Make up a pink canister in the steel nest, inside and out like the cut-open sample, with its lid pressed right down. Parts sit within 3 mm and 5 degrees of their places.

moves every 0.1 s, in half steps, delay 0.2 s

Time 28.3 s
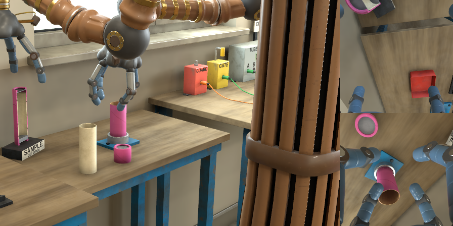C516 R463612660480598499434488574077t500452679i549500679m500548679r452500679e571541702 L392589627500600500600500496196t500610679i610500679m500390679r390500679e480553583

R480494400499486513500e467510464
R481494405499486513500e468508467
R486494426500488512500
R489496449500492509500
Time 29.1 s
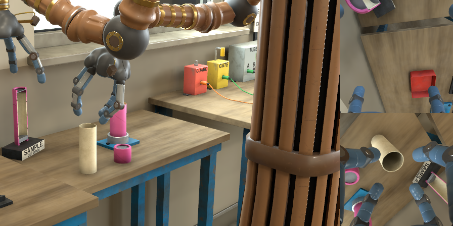C516 R453610622465594495425475561077t500452679i548500679m500548679r452500679e560544690 L392589627500600500600500496196t500610679i610500679m500390679r390500679e480553584

hold
R503498499
R501500498t500504500i498500501m500497500r503500500
R496516498t500506500i496500501m500495500r506500500
R492532498t500506500i495500500m500495500
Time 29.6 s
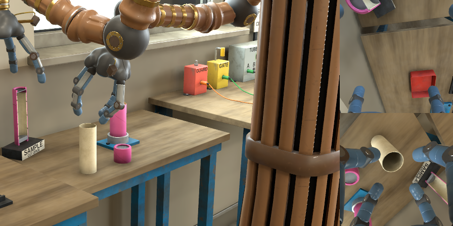C516 R454609622465593495425475561077t500452679i548500679m500548679r452500679e560544690 L392589627500600500600500496196t500610679i610500679m500390679r390500679e480553583

R494542499t500506500i494500500m500495500r506500500e494502490
R500544500t500506500i494500500m500495500r506500500e499502493
R503536499t500506500i494500500m500495500r506500500e501504494
R504526500t500506500i494500500m500495500r506500500e501504494
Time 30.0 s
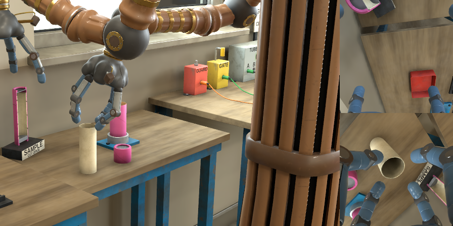C516 R452614621465594495425475561066t500458679i544500679m500544679r457500679e559545688 L392589627500600500600500496196t500610679i610500679m500390679r390500679e480553583

R504514500t500506500i494500500m500495500r506500500
Rt500506500i494500500m500495500r506500500
R502498501t500506500i494500500m500495500r506500500
Rt500503500i494500500m500495500r506500500
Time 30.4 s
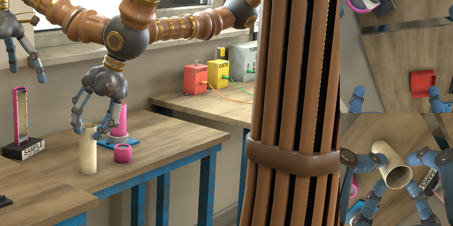C516 R452622621465593495425475561051t500466679i536500679m500537679r465500679e560546687 L392589627500600500600500496196t500610679i610500679m500390679r390500679e480553583

Rt500504498i494500498m500495498r506500498
R503498499502500501500t500509495i486500493m500486494r514500493
Rt500515492i479500488m500479489r521500488
Rt500516492i478500488m500478489r523500487
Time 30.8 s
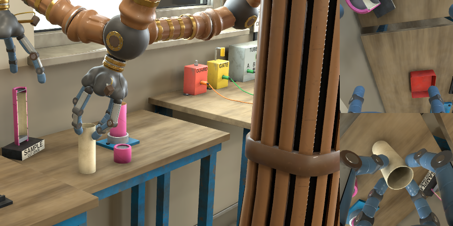C516 R452622621465593495425475561046t500469680i533500680m500535680r468500680e560546687 L392589627500600500600500496196t500610679i610500679m500390679r390500679e480553583

hold
Ri479500490r522500489
hold
hold
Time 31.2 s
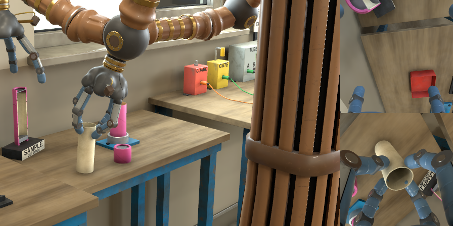C516 R452622621465593496425474561043t500471679i531500678m500533678r469500679e560546686 L392589627500600500600500496196t500610679i610500679m500390679r390500679e480553583

R506474510
R510448519500502500500
R512430532500504500500e508486534
R515420543500504500500e509482542
R518416554499506497500e514482542
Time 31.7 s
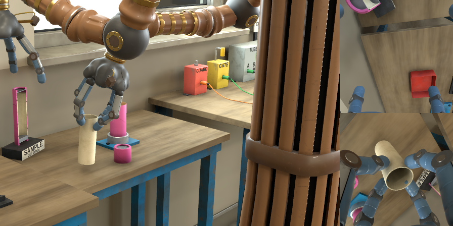C516 R452617623464593496425474561043t500471679i531500678m500533678r469500679e561545688 L392589627500600500600500496196t500610679i610500679m500390679r390500679e480553583

R522422560499510497500e515484538
R520430571501514498500e520484538
R523438579502516496500e524486536
R524448584500518496500e527486533
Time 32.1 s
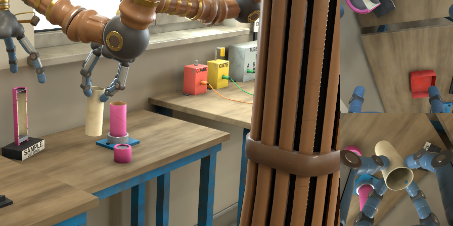C516 R457598636465593497429475566043t500471679i531500678m500533678r469500679e565542697 L392589627500600500600500496196t500610679i610500679m500390679r390500679e480553583

R524458589500520496500e531488531
R525468596500522496500e533490527
R525476596500524496500e534492526
R524486593502524496500e532494520
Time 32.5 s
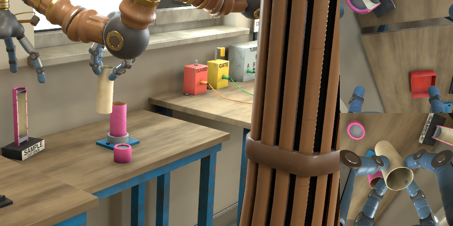C516 R461588653466594501437476574043t500471679i531500678m500533678r469500679e573540705 L392589627500600500600500496196t500610679i610500679m500390679r390500679e480552583

R522492588502522496500e530494516
R520496572502520496500e523494513
R515498552502514496500
R509498525501508498500
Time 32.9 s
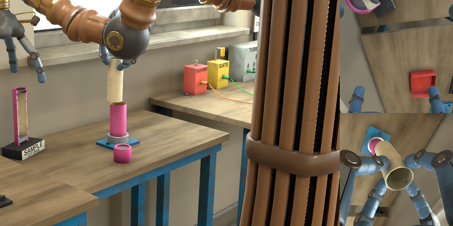C516 R466585673469595507450478584043t500471679i531500678m500533678r469500679e581539709 L392589627500600500600500496196t500610679i610500679m500390679r390500679e480553583

R503498506
hold
hold
hold
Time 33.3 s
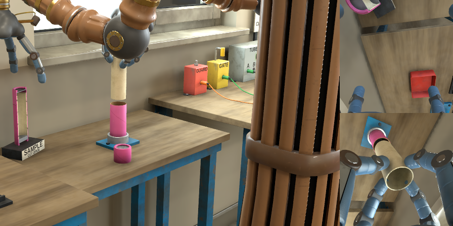C516 R468585680471595509456478587043t500471679i531500678m500533678r469500679e584538710 L392589627500600500600500496196t500610679i610500679m500390679r390500679e480553583

R503512499501500498500
R503522499i480499490m501480491r523500488
R501522498
R500518500
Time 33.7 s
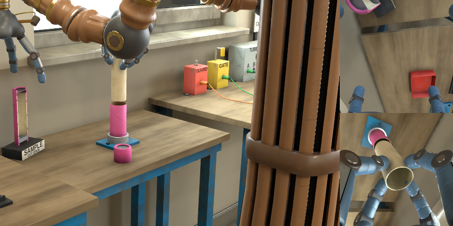C516 R468587680472596509456478587043t500471679i531500678m500533678r469500679e583538710 L392589627500600500600500496196t500610679i610500679m500390679r390500679e480553583

R503522499
R504532497e504504497
R504548497e506506494
R503560499e509510489
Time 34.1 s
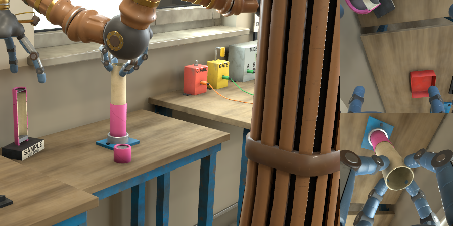C516 R468592680472596510456478587043t500471679i531500678m501533678r469500679e584540708 L392589627500600500600500496196t500610679i610500679m500390679r390500679e480553583

R503566499e509512484
R502566501e506512485
R503558499e505510487
R503546499i480501491m499480491e501508489
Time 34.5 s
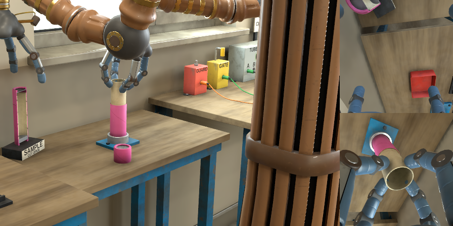C516 R468606680472596509456479587043t500471679i531500678m501533678r469500679e586542706 L392589627500600500600500496196t500610679i610500679m500390679r390500679e480553583

R503532499
R503518499
R503506499
hold
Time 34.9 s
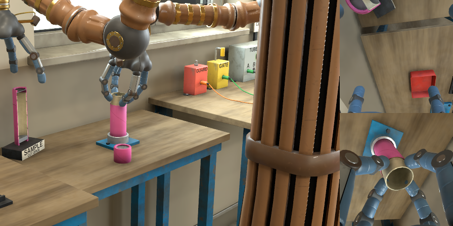C516 R468615680472596509456479587043t500471679i531500678m500533678r469500679e587544703 L392589627500600500600500496196t500610679i610500679m500390679r390500679e480553583

hold
Rt500508497i490500496m500490496r512499495
Rt500499500i499500500m500499500r501500500
Ri501500500m500501500r499500500
Rt500498500i501500500m500501500r499500500
R501498498t500498500i502500500m500501500r498500500
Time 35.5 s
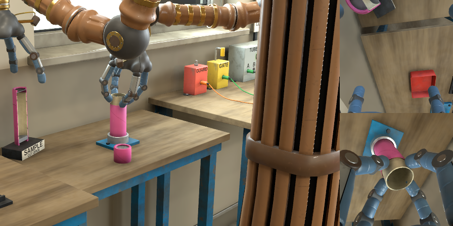C516 R468616680472596510456478587045t500470679i532500679m500534679r468500679e588544703 L392589627500600500600500496196t500610679i610500679m500390679r390500679e480553584

R501492498t500497500i502500500m500502500r497500500
R503474495502498501500t500489500i509500500m500509500r491500500
R507458488501498503500t500485500i514500500m500514500r486500500
R518468462501496503500t500483500i516500500m500516500r484500500e509498500
R529488434500492504500i511500500m500510500e514506492
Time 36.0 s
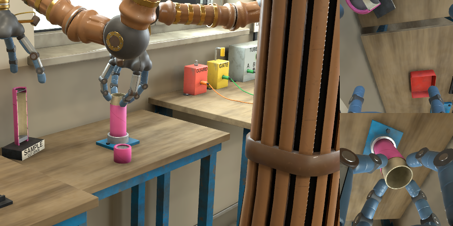C516 R468614680472596510456478587050t500467679i535500679m500537679r466500679e588544703 L392589628500600500600500496196t500610679i610500679m500390679r390500679e480553584

R531514419500490504500m500504500e517512482
R529536418501488507500e516514479
R523550421501486510500e513512484
R517560427501482510500
